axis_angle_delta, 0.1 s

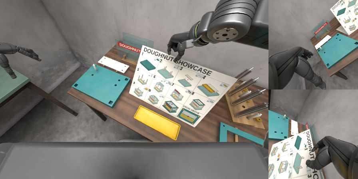R 449 -154 301, 3 0 -100, 93 35 3, 19, tips 13 18 104, 13 61 105, 5 36 62, -9 34 55, -18 33 50. L 393 411 297, 0 0 -100, -91 43 0, 81, tips 13 10 103, 18 -89 104, 3 -90 105, -11 -90 102, -24 -88 86. Base. Head 0 58. Camera 121 1 575, 52 0 -85, 0 -100 0

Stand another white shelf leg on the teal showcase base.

right position: -1.2 -7.2 0.2; rotation: -0.24 0.27 -0.93 2.1; gripper: 1.9; thumb: 0.0 0.0 0.0; index: 0.0 0.0 0.0; middle: 0.0 0.1 0.0; ring: 0.0 0.0 0.0; little: 0.1 0.0 -0.1
left position: 0.0 0.0 0.0; rotation: 1.00 -0.06 0.07 0.1
base: 0.0 0.0 0.0
